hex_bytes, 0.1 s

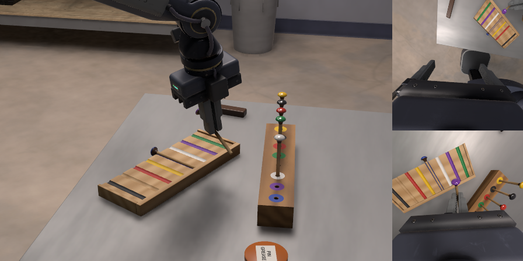R 22 509 1026, 12 97 19, 85 -20 49, 4. L -136 297 1254, 0 100 0, -14 0 -99, 110. Camera 607, -1 45 89, 100 1 0

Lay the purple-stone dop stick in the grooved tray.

8CF8178448516E5707FF1800800800800800800000
